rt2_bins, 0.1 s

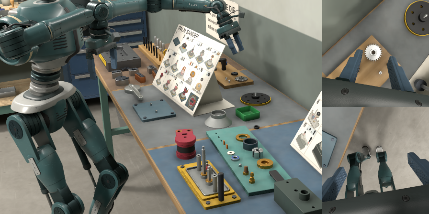R 392 -140 263, 0 0 -100, 0 -100 0, 110. L 581 568 154, 46 -6 -88, -13 -99 0, 46. Base. Camera 1485 -1467 832, -50 77 -39, 85 52 -6

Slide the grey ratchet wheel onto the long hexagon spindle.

0 128 128 128 128 128 128 0 128 128 128 128 128 128 149 120 137 127
